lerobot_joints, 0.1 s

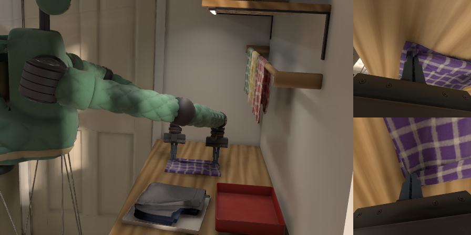R joints 76 -14 -100 43 83 -82 -15, 849 300 826, -4 -13 -99, -96 27 0, 2. L joints 61 68 -85 108 93 -64 -71, 643 366 826, -10 -36 -93, 96 -27 0, 2. Torso joints 754. Base. Camera 251 -1641 1529, 19 95 -23, 98 -18 5
{"right_j1.pos": 75.7, "right_j2.pos": -14.2, "right_j3.pos": -100.3, "right_j4.pos": 43.1, "right_j5.pos": 82.9, "right_j6.pos": -82.4, "right_j7.pos": -15.0, "right_grip.pos": 2, "left_j1.pos": 60.6, "left_j2.pos": 67.6, "left_j3.pos": -84.9, "left_j4.pos": 107.7, "left_j5.pos": 93.5, "left_j6.pos": -63.5, "left_j7.pos": -71.2, "left_grip.pos": 2, "t1.pos": 754.4, "forward.pos": 0.0, "left.pos": 0.0, "turn_left.pos": 0.0}

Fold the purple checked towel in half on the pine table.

{"right_j1.pos": 75.8, "right_j2.pos": -14.0, "right_j3.pos": -100.2, "right_j4.pos": 43.4, "right_j5.pos": 82.9, "right_j6.pos": -82.4, "right_j7.pos": -14.8, "right_grip.pos": 0, "left_j1.pos": 60.8, "left_j2.pos": 67.6, "left_j3.pos": -85.0, "left_j4.pos": 108.0, "left_j5.pos": 92.9, "left_j6.pos": -63.8, "left_j7.pos": -70.6, "left_grip.pos": 0, "t1.pos": 754.5, "forward.pos": 0.0, "left.pos": 0.0, "turn_left.pos": 0.0}
